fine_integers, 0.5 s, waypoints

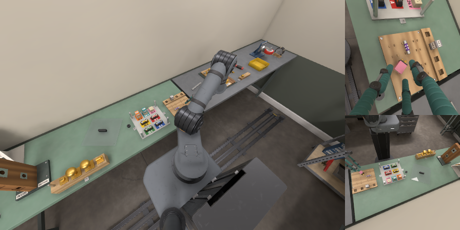R 440 -332 78, 44 32 -84, 76 37 54, 47. Base. Camera 0 129 841, 47 -32 -82, -56 -83 0
44045,-33171,7799,14567,24166,7701,4662,0,0,0

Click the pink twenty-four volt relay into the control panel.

42504,-34374,6375,14300,21845,10868,4661,-3,3,0
